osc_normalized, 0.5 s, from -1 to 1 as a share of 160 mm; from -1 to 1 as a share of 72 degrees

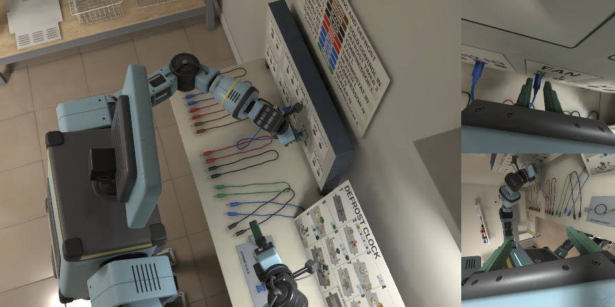R 407 -232 387, 2 84 -55, 23 -54 -81, 110. L 665 150 121, 53 -1 -85, 1 -100 1, 23. Base. Camera 257 -527 1623, 10 41 -91, 96 -29 -2

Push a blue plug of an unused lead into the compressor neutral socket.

[0.000, 0.000, 0.000, 0.000, 0.000, 0.000, -1.00, -0.096, 0.013, 0.055, 0.000, 0.000, -0.014, 0.58, 0.000, 0.000, 0.000]
